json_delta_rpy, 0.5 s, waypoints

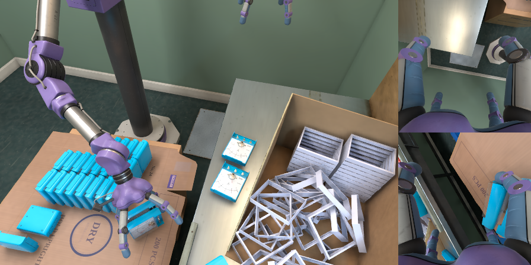R 590 -797 753, 55 -39 -74, -1 88 -47, 195, tips 0 -124 170, 101 0 179, 0 101 179, -124 0 170. L 736 -37 1171, 0 0 -100, -46 -89 0, 195, tips 0 110 179, 110 0 179, 0 -110 179, -110 0 179. Camera 871 -1023 1615, -24 60 -77, 93 36 -1

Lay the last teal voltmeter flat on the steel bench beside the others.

{"right": {"position": {"x": 0.1, "y": 0.0, "z": 0.1}, "grip": 0.94, "thumb": {"thumb_x": 0.0, "thumb_y": -0.2, "thumb_z": -0.1}, "index": {"index_x": -18.7, "index_y": 3.6, "index_z": 3.5}, "middle": {"middle_x": 2.3, "middle_y": -18.4, "middle_z": 3.1}, "ring": {"ring_x": 0.4, "ring_y": 0.0, "ring_z": 0.4}}, "left": {"position": {"x": 0.0, "y": -0.1, "z": 0.0}}}
